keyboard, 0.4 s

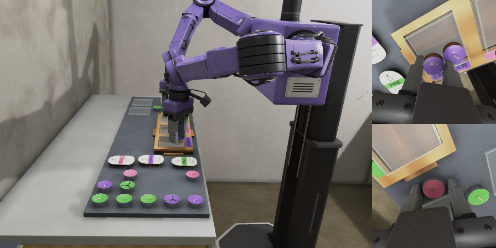R -41 420 1261, 0 100 0, -97 0 26, 46. L -10 397 930, 0 100 0, 58 0 82, 35. Base. Camera 454, 2 36 93, 100 -4 0

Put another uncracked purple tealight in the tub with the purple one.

R> r1 x14 L> z15
